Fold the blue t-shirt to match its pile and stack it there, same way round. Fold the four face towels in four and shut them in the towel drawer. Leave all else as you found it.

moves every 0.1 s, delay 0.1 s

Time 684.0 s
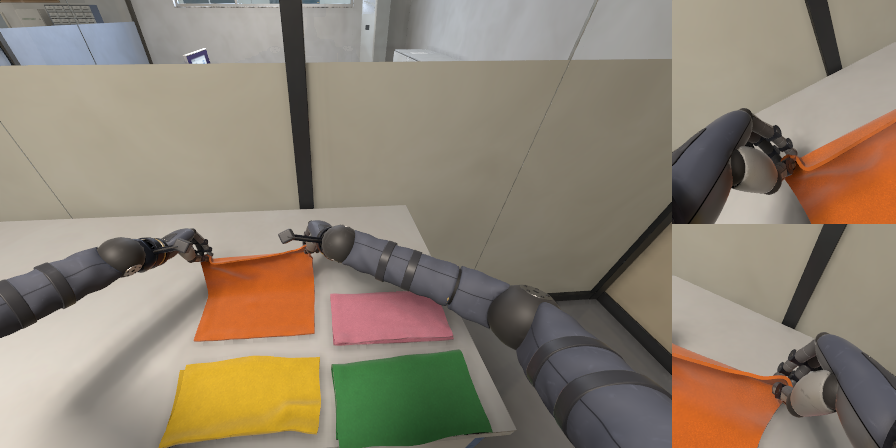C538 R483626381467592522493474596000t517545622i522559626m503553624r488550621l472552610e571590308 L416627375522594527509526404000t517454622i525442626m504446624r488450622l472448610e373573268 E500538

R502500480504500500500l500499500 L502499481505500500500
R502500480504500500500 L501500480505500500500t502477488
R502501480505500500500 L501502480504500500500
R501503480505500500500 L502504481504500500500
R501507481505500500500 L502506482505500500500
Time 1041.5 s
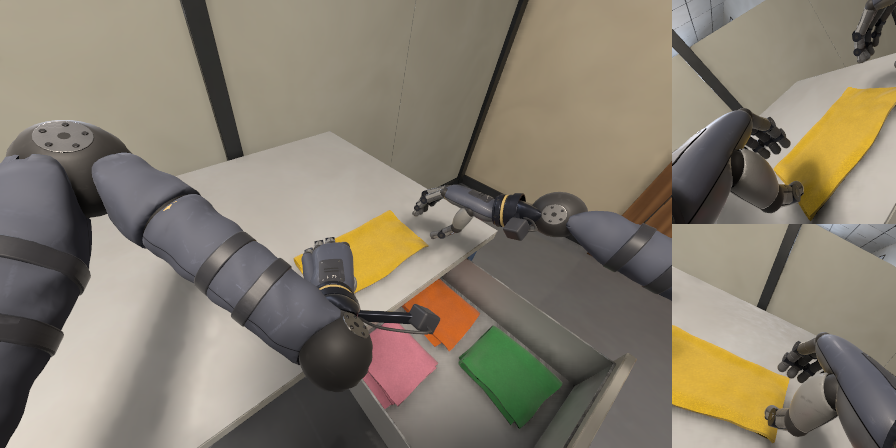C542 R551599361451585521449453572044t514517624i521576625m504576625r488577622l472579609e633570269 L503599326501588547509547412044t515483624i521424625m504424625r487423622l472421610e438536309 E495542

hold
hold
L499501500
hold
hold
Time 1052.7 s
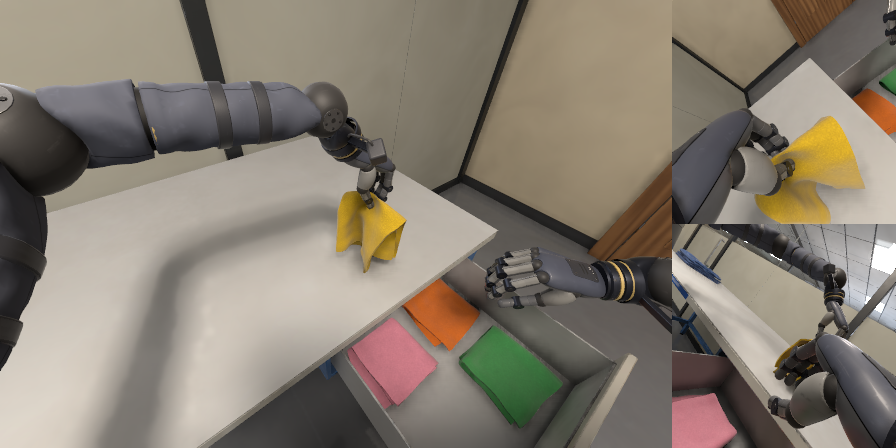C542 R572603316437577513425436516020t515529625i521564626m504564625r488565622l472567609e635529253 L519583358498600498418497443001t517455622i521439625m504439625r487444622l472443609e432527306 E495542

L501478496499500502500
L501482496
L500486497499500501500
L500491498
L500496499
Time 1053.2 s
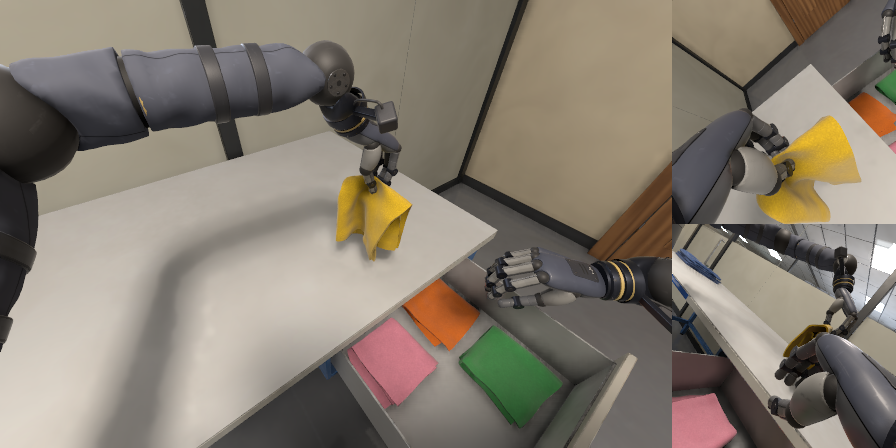C542 R572602316437577513425436516020t515529625i521564626m504564625r488565622l472567609e635529253 L520573357495600496418494443001t517455622i521439625m504439625r487444622l472443609e433523304 E495542

hold
L500499500
hold
hold
hold
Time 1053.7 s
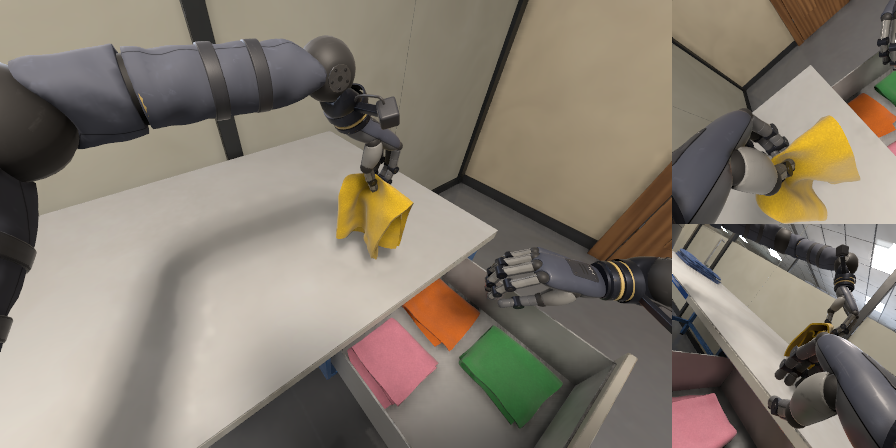C542 R572602316437577513425436516020t515529625i521564626m504564625r488565622l472567609e635529253 L520572356495600496418494443001t517455622i521439625m504439625r487444622l472443609e433522304 E495542

hold
hold
hold
hold
hold
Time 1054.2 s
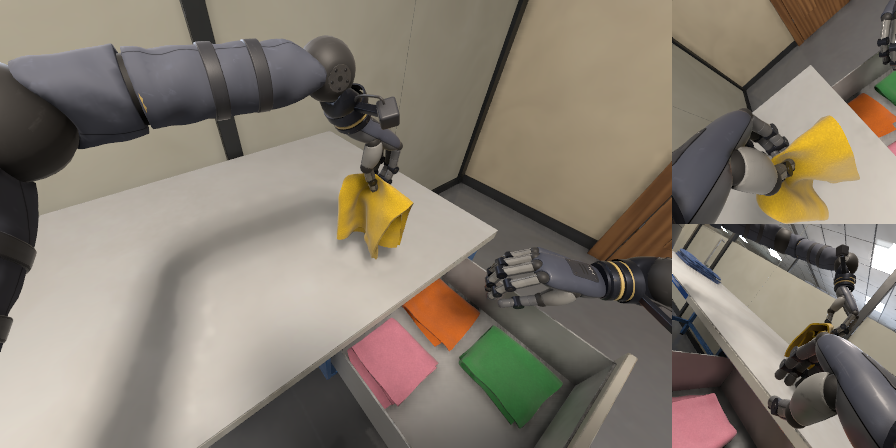C542 R572603316437577513425436516020t515529625i521564626m504564625r488565622l472567609e635529253 L520572356495600496418494443001t517455622i521439625m504439625r487444622l472443609e433522304 E495542

hold
hold
hold
hold
hold
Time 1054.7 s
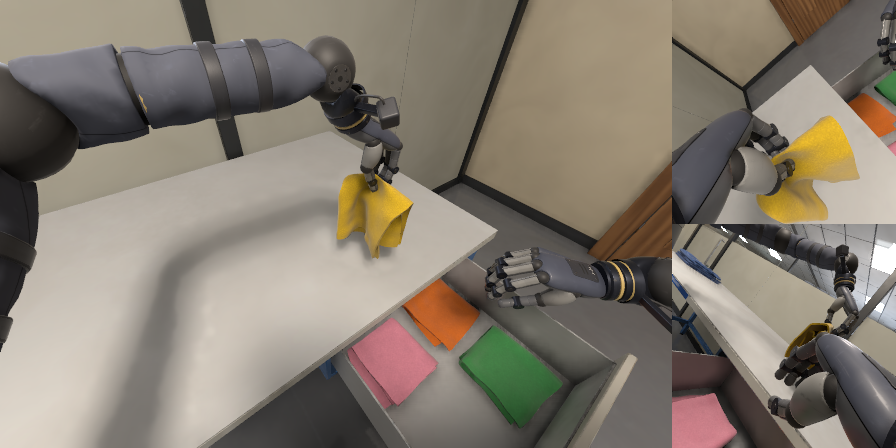C542 R572603316437577513425436516020t515529625i521564626m504564625r488565622l472567609e635529253 L520572356495600496418494443001t517455622i521439625m504439625r487444622l472443609e433522304 E495542

hold
hold
hold
hold
hold
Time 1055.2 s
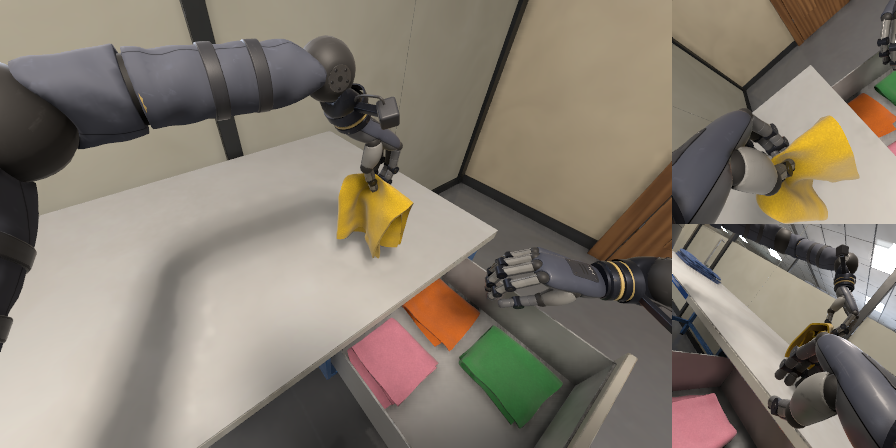C542 R572603316437577513425436516020t515529625i521564626m504564625r488565622l472567609e635529253 L520572356495600496418494443001t517455622i521439625m504439625r487444622l472443609e433522304 E495542

hold
B500500499
B500500493
B500500482
B500500469
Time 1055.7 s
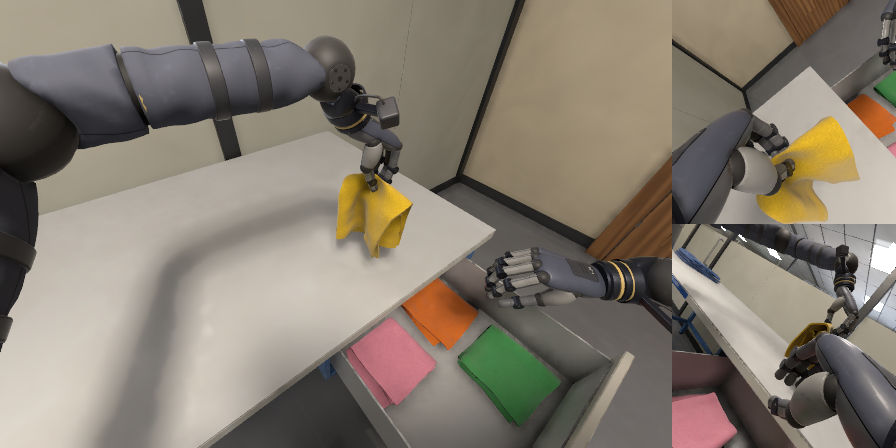C542 R572602316437577513425436516020t515529625i521564626m504564625r488565622l472567609e635529254 L520572356495600496418494443001t517455622i521439625m504439625r487444622l472443609e433522303 E495542

R502500499 L502500499 B500500458
B500500449
B500500441
B500500434
R500500499 L501499499 B500500428
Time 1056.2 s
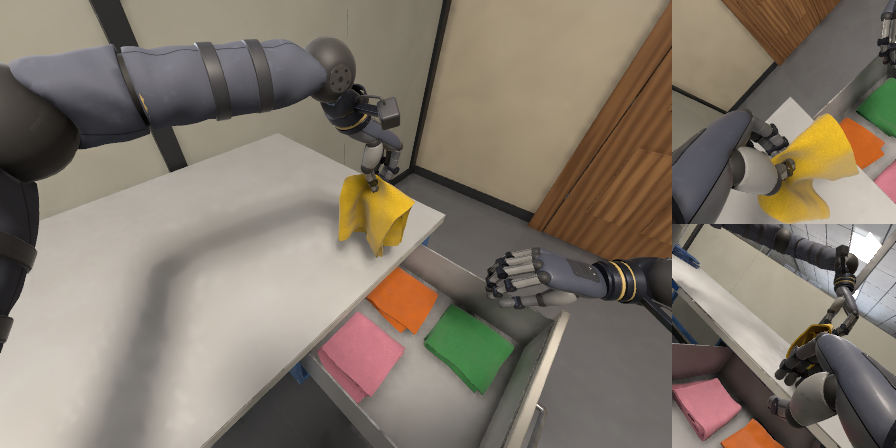C542 R573603316437577513425436516020t515529625i521564626m504564625r488565622l472567609e634529256 L520572356495600496418494443001t517455622i521439625m504440625r487444622l472443609e431522302 E495542

B500500425
B500500423
R500499499 B500500423
B500500424
B500500428
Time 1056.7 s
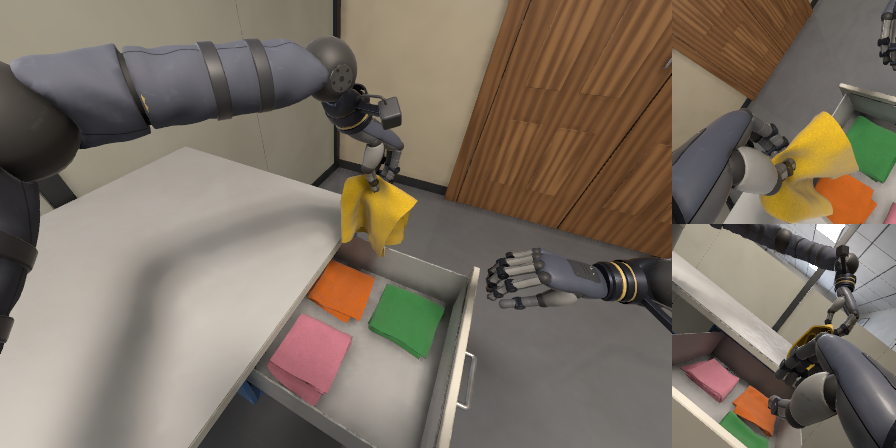C542 R573602316437577513425436516020t515529625i521564626m504564625r488565622l472567609e633529257 L520572356495600496418494443001t518455621i521439625m504440625r487444622l472443609e431522302 E495542

B500500434
L499500500 B500500441
R499500500 B500500449
B500500458
R499500501 B500500469
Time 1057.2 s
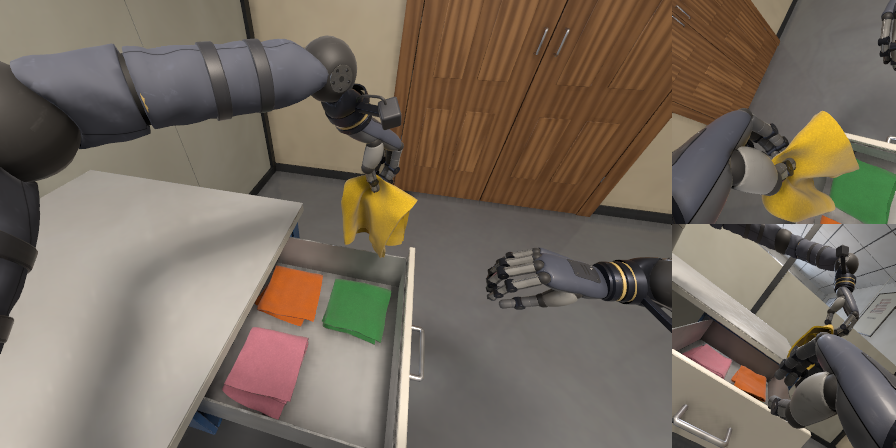C542 R573603316437576513425436516020t515529625i521564626m504564625r488565622l472567609e634529255 L520572356495600496418494443001t518455621i521439625m504440625r487444622l472443609e432522303 E495542

L498500500e500496499 B500500480
B500500491
R498499500 L498499500
hold
hold
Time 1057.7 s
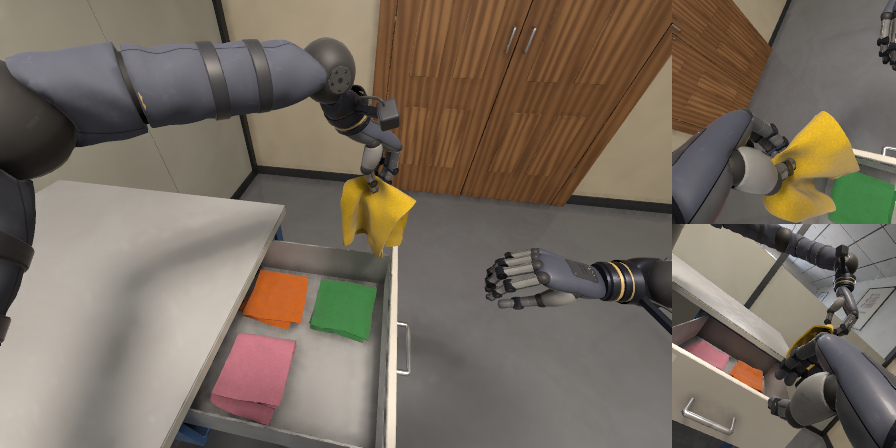C542 R572603316437577513425436516020t515529625i521564626m504564625r488565622l472567609e635530253 L520573356495600496418494443001t518455621i521439625m504440625r487444622l472443609e434522304 E495542

R500500500
L500500500
hold
hold
hold
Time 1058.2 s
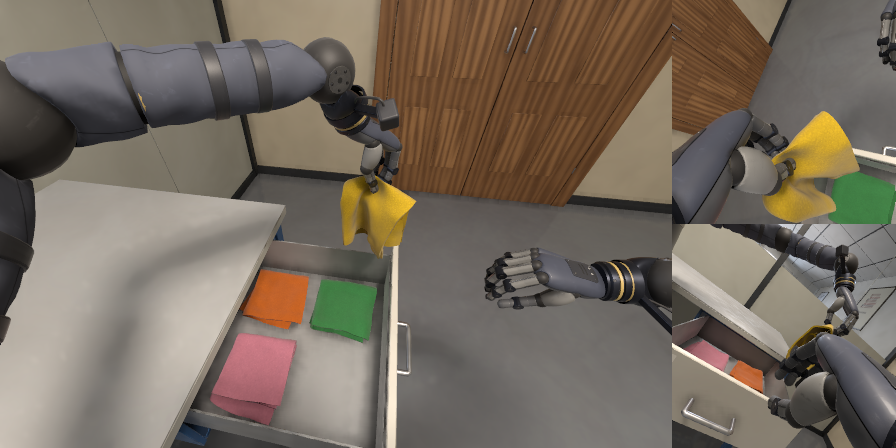C542 R572603316437577513425436516020t515529625i521564626m504564625r488565622l472567609e635530253 L520573356495600496418494443001t518455621i521439625m504440625r487444622l472443609e433522304 E495542

hold
hold
E501501
E514515
E534537
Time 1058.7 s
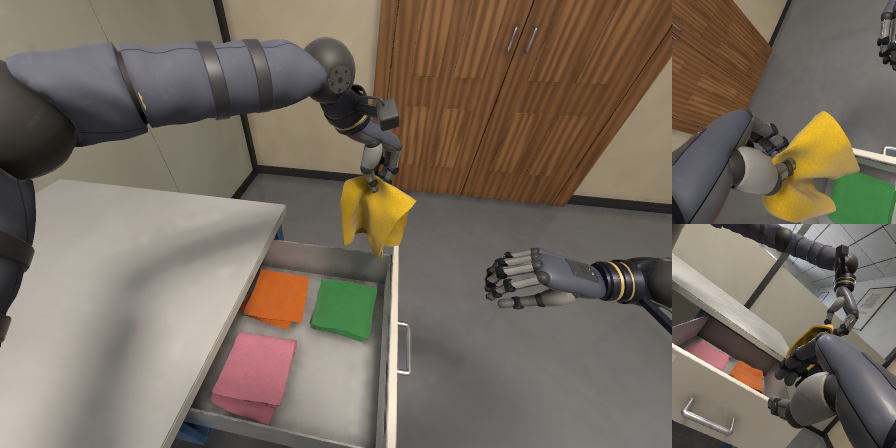C543 R573603316437577513425436516020t515529625i521564626m504564625r488565622l472567609e635530253 L520573356495600496418494443001t518455621i521439625m504440625r487444622l472443609e434522304 E495542

E551555
E550553
hold
hold
hold
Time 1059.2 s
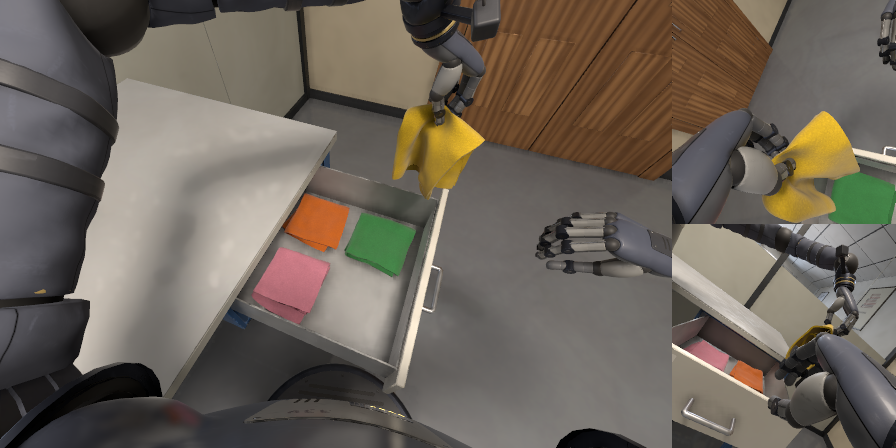C556 R589598301441577527430436532020t515529625i521564626m504564625r488565622l472567609e637525227 L547568352494600497408494462001t518455621i521439625m504440625r487444622l472443609e451517319 E507555

hold
hold
hold
hold
hold
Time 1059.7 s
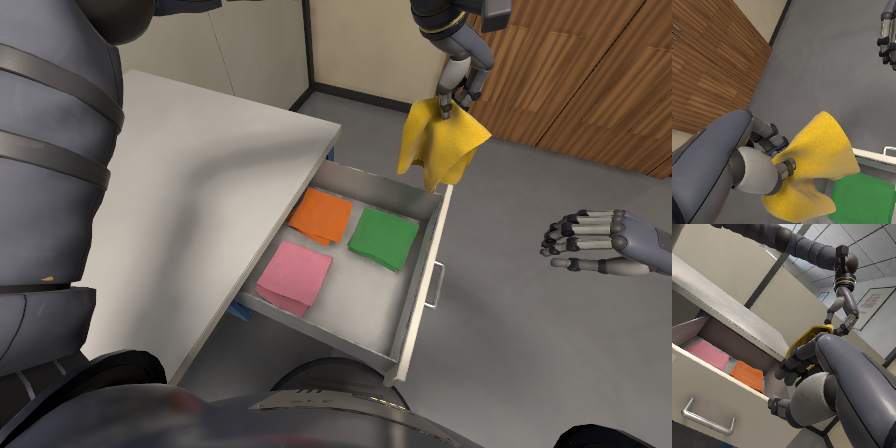C556 R590598301442577527431436532020t515529625i521564626m504564625r488565622l472567609e637525225 L548568352494600498407494463001t518455621i521439625m504440625r487444622l472443609e452517320 E508556

hold
hold
hold
L497501497500499500500
L494504493500498501500
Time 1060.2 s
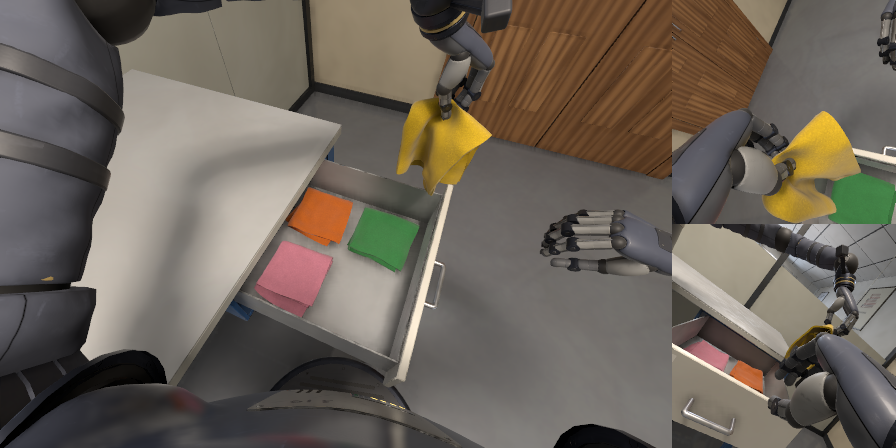C556 R590598301442577527431436532020t515529625i521564626m504564625r488565622l472567609e637525225 L548568352494600497407494463001t518455621i521439625m504440625r487444622l472443609e452517320 E508556

L491506488500497502500
L489507484500496502500
L487509481500494503500
L485512478499494504500
L483513477499494504500e491485492
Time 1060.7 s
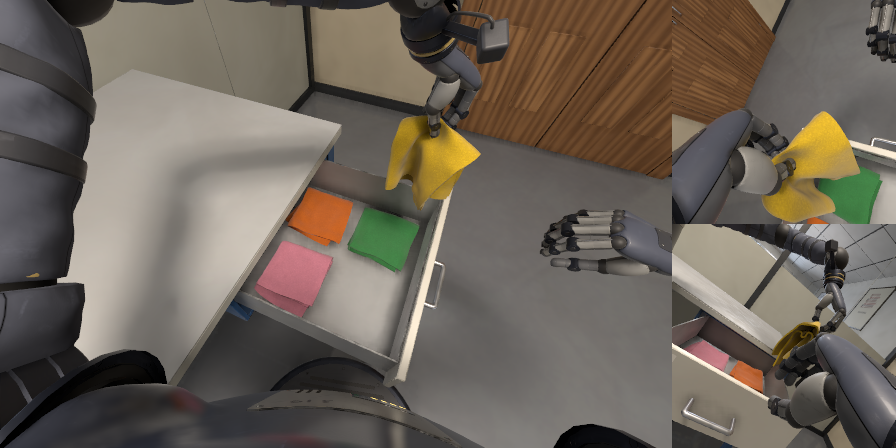C556 R590598301442577527431436532020t515529625i521564626m504564625r488565622l472567609e637525225 L542572344490599497411490456001t518455621i521439625m504440625r487444622l472443609e447513318 E508556

L483514477499494504500e492484491
L484513477499494504500
L485514477499494503500
L485514477499494503500
L485514477499494504500
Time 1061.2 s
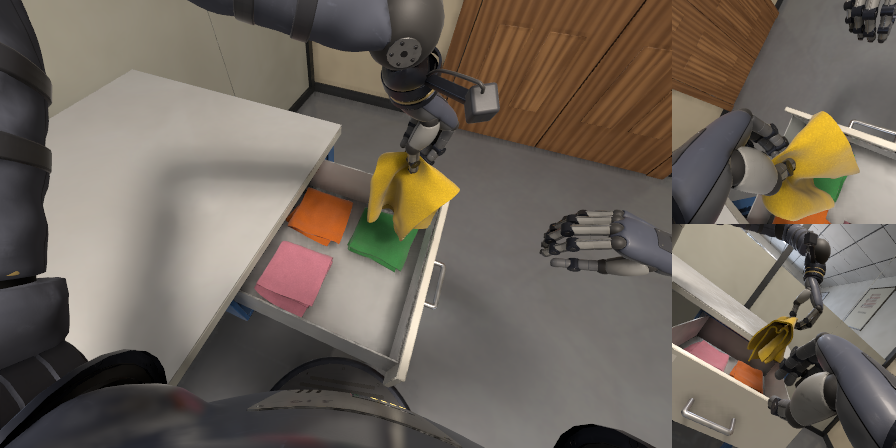C556 R590598301442577527431436532020t515529625i521564626m504564625r488565622l472567609e637525225 L533580331485599494417484446001t518455622i521439625m504440625r487444622l472443609e443506314 E508556

L485514477499494504500e502489492
L485516476499495504500e503489492
L486515476498495504500
L486515477498495504500e501500500
L486516477498495504500e499506504
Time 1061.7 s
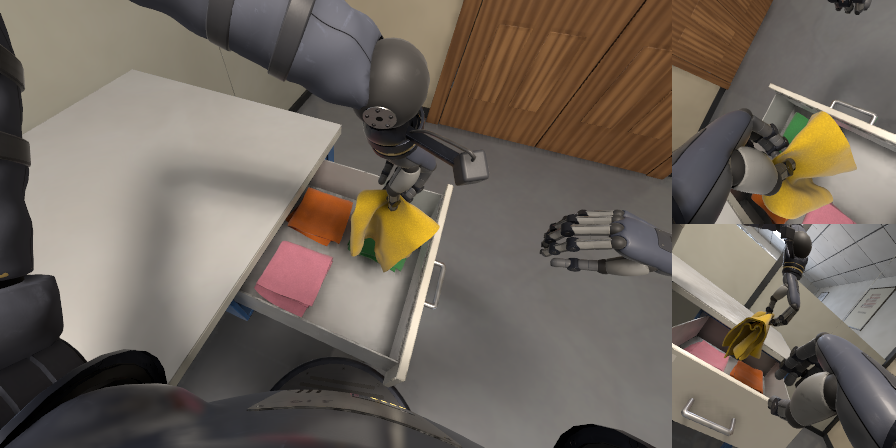C556 R590598301442577527431436532020t515529625i521564626m504564625r488565622l472567609e637525225 L525589318478597490425477438001t517455622i521439625m504440625r487444622l472443609e443501311 E508556

L486517477498495503500e502504503
L487516478498495503500e505500500
L487517477498496504500e507500501
L488518477498496504500r500501500e505510507
L488518478498496503500e504514510
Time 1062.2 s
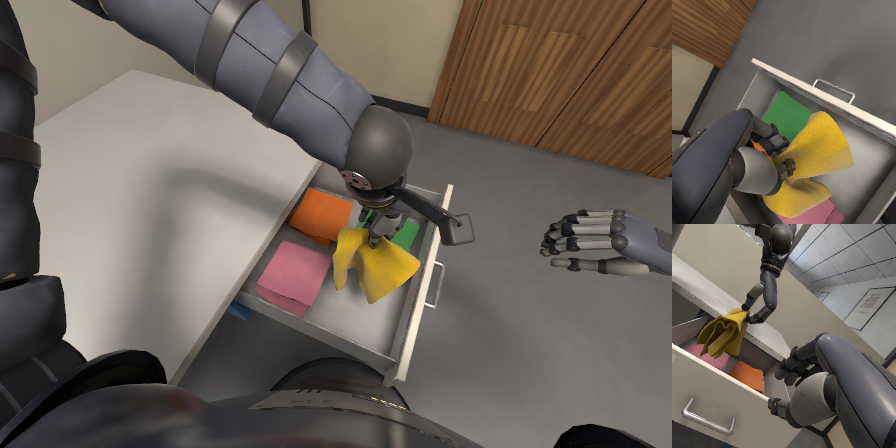C556 R590598301442577527431436532020t515529625i521564626m504564625r488565622l472567609e637525226 L517598305473595484433470432001t517455622i521439625m504440625r487444622l472443609e445502312 E508556

L488518478497496503500t502477488
L489519478497496503500
L490521478497497503500e511512507
L491521479497498502500e507522512
L492519483498498502500e506522512
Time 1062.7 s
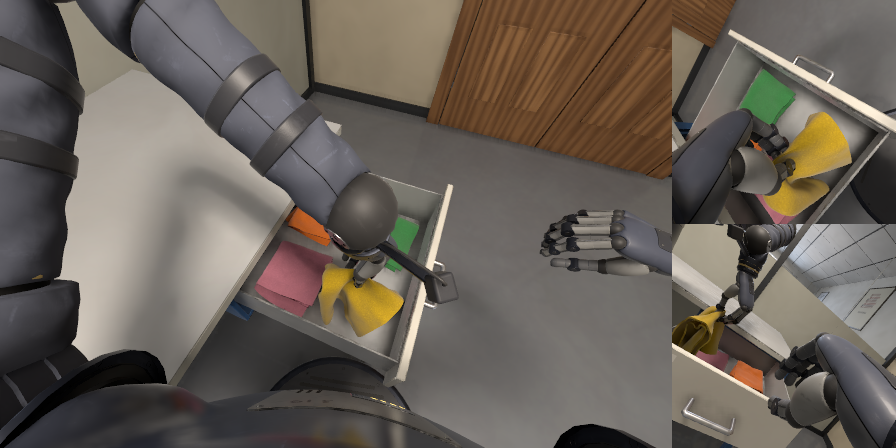C556 R590598301442577527431436532020t515529625i521564626m504564625r488565622l472567609e636525226 L511609293470593478439463430001t517455622i521439625m504440625r487445622l472443609e449508316 E508556

L493515487498498502500
L495512489e506512506
L497508492499499501500e503512506
L498504496e501508504
hold
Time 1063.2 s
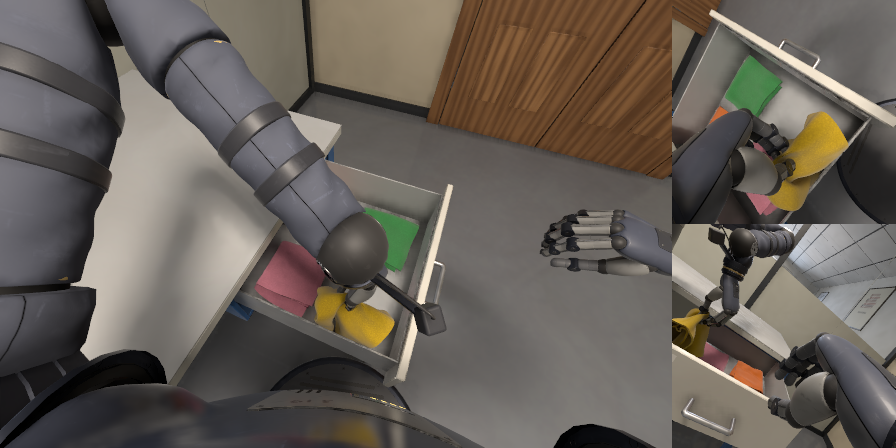C556 R590598301442577527431436532020t515529625i521564626m504564625r488565622l472567609e636525225 L508616286468591474442460429001t517455622i521439625m504440625r487445622l472443609e452517320 E508556

hold
hold
hold
hold
hold
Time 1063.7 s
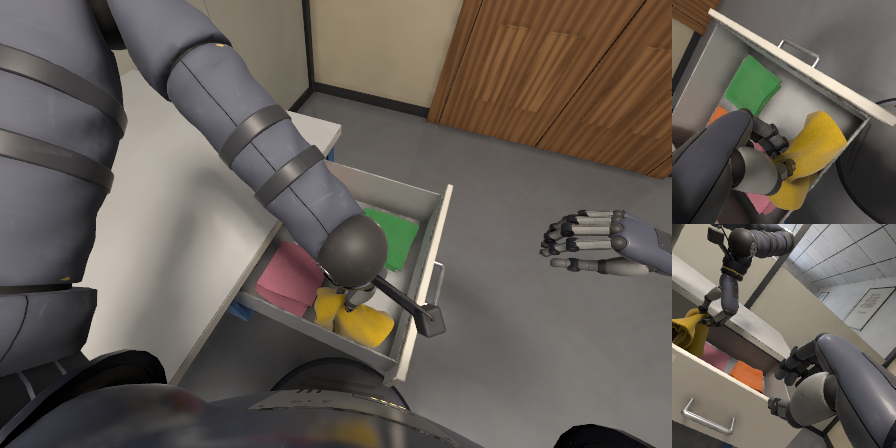C556 R590598301442577527431436532020t515529625i521564626m504564625r488565622l472567609e637525225 L508616286468591474442460429001t517455622i521439625m504440625r487445622l472443609e452518321 E508556

L501500500
hold
L500500500
hold
hold
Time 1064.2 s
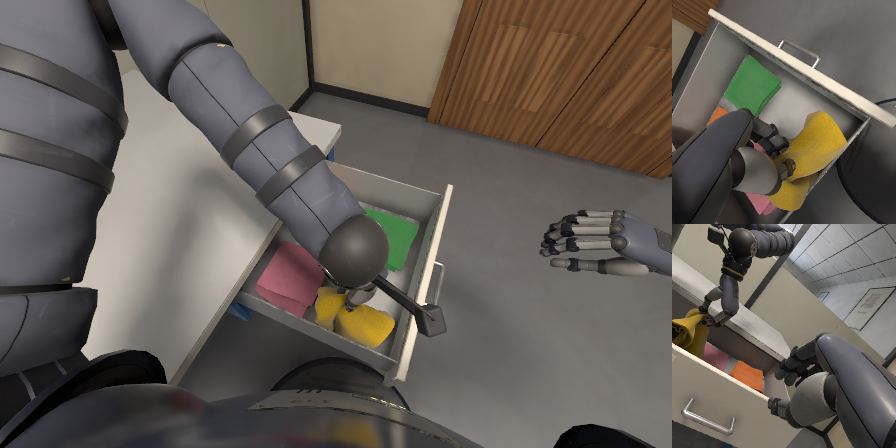C556 R590598301442577527431436532020t515529625i521564626m504564625r488565622l472567609e637525225 L508616286468591474442460429001t517455622i521439625m504440625r487445622l472443609e453518321 E508556

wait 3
L500502500
L500505500
L500508499e501509504
L499510499e500516506
L499513499499500501500e499523508
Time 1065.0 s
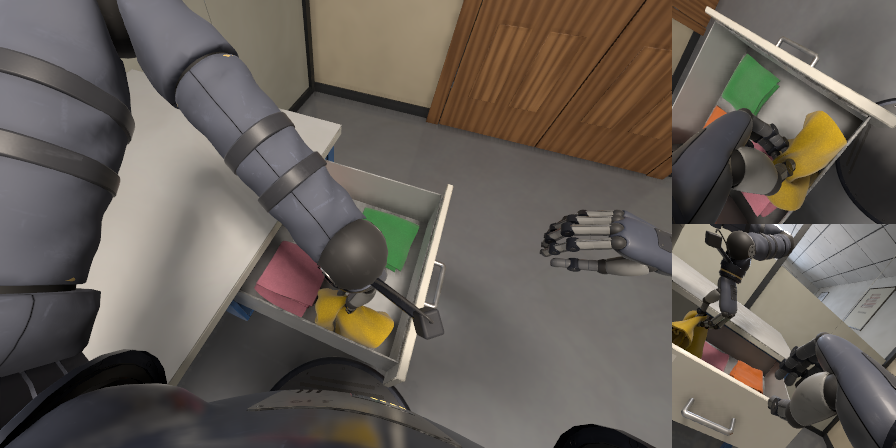C556 R590598301442577527431436532020t515529625i521564626m504564625r488565622l472567609e637525225 L508618286468591474442460429001t517455622i521439625m504440625r487445622l472443609e453520321 E508556

L500515501e497529509
L502515505499500502500e497529508
L504512509499500502500e498519505
L506509511499501502500
L506507513499501502500
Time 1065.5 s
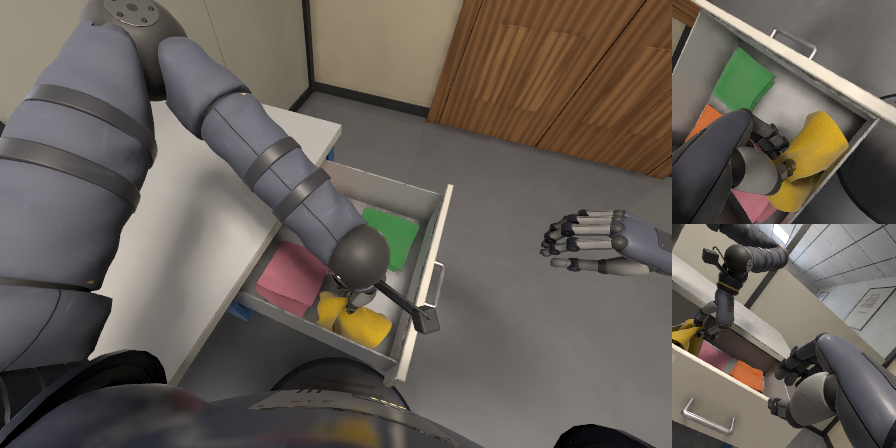C556 R590598301442577527431436533020t515529625i521564626m504564625r488565622l472567609e637525225 L509625289466590472443457430001t517455622i521439625m504440625r487445622l472443609e452533325 E508556

L506505514498500502500
L506502515
L506501515499500501500
L507501515499500501500
L507502515499500501500
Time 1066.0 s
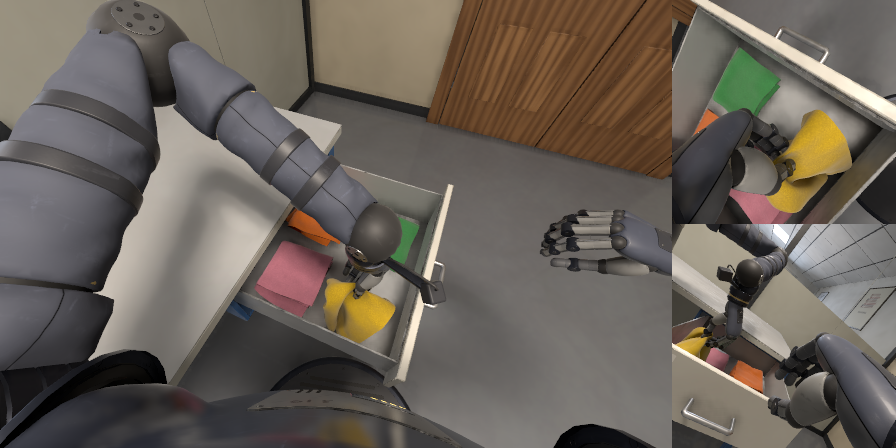C556 R590598301442577527431436532020t515529625i521564626m504564625r488565622l472567609e637525225 L513627297463588470444453432001t517455622i521439625m504440625r487445622l472443609e452535326 E508556

L507502515499500501500
L506502515499500501500
L506502515499500501500
L506502513
L505502511499500500500
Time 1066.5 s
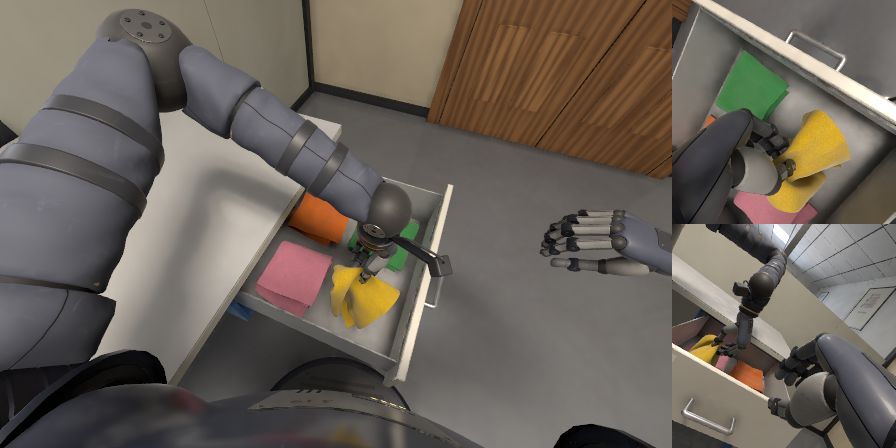C556 R590598301442577527431436533020t515529625i521564626m504564625r488565622l472567609e637525225 L516629305461586468445450433001t517455622i521439625m504440625r487445622l472443609e452537326 E508556

L503501508e501501500
L502501506e504498499
L501500503500500501500e504497499
Le501500500
hold
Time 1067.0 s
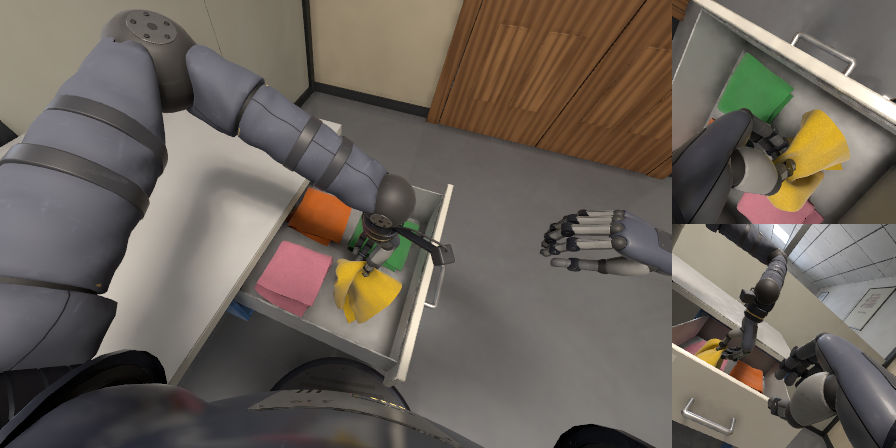C556 R590598301442577527431436532020t515529625i521564626m504564625r488565622l472567609e637525225 L518629308460586467446449433001t517456622i521439625m504440625r487445622l472443609e454537326 E508556

hold
hold
hold
L500500500
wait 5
L501500502500501500500
L502500504500502501500
L502500506500504502500
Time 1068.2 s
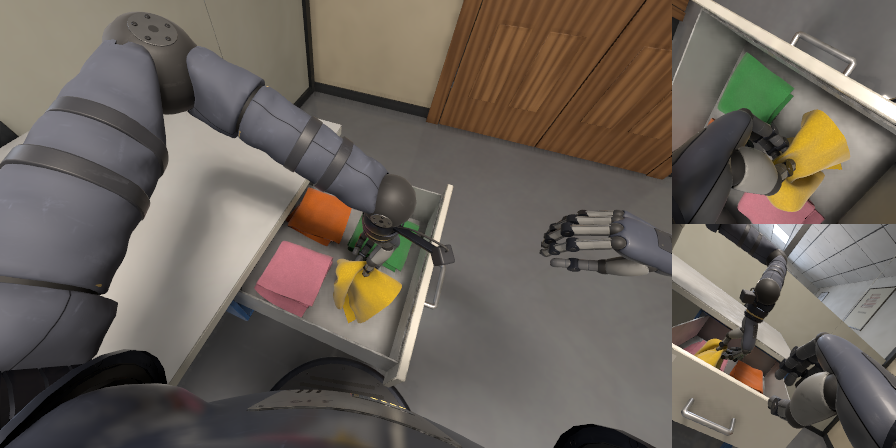C556 R590598301442577527431436532020t515529625i521564626m504564625r488565622l472567609e637525225 L518629308460586467445449434001t517455622i521439625m504440625r487445622l472443609e454538326 E508556

L503500508500505502500
L505500510500506502500
L506499512500507503500
L505500513500508503500
L505500514501508502500
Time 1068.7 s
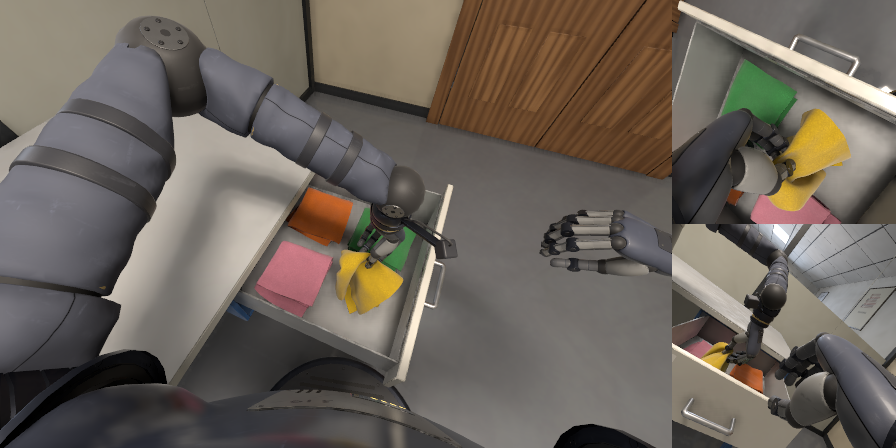C556 R590598301442577527431436532020t515529625i521564626m504564625r488565622l472567609e637525225 L520629313453584472441446439001t517455622i521439625m504440625r487445622l472443609e457539326 E508556

L506500514501507501500
L506501513500507501500
L504502511500506501500
L503501510500505501500
L503500508500504500500
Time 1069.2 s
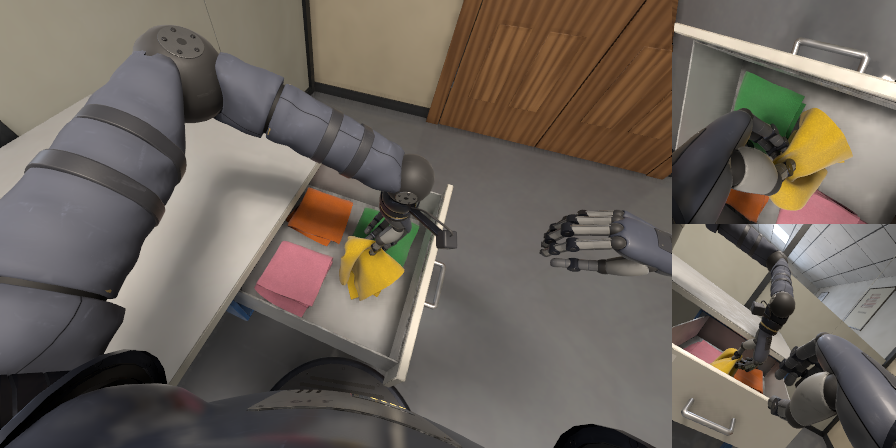C556 R590598301442577527431436532020t515529625i521564626m504564625r488565622l472567609e637525225 L522630321447582479435445448001t517455622i521439625m504440625r487445622l472443609e459541326 E508556

L503500505
L501500502500501500500
hold
L500500500
hold
